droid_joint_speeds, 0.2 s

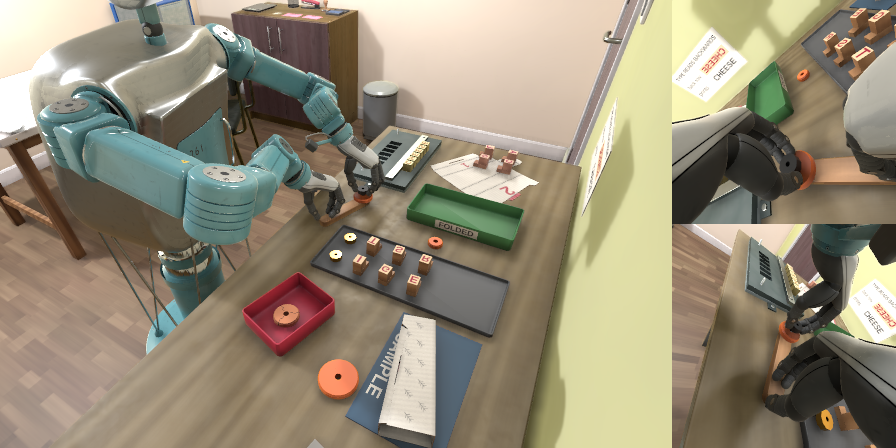R joints 97 22 -109 122 -144 62 -102, 420 20 30, 1 1 -100, 76 65 2, 18, tips 15 30 124, 24 63 125, 6 63 125. L joints 62 36 -65 122 27 -92 67, 497 119 47, 0 0 -100, -100 5 0, 21, tips 15 -29 123, 24 -65 124, 6 -65 125. Torso joints 219. Base. Camera 654 -723 623, -21 75 -63, 97 24 -3

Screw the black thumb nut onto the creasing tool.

[0.00, 0.00, 0.00, 0.00, 0.00, 0.00, 0.00, 0.78, 0.000, 0.000, 0.000, 0.000, 0.000, 0.000, 0.000, 0.000, 0.000, 0.09, 0.45, 0.03, -0.09, 0.78, 1.18, -1.47, 0.95, 0.003, -0.021, -0.006, -0.001, 0.012, -0.002, 0.000, 0.010, -0.005, 0.000, 0.000, 0.000, 0.00]
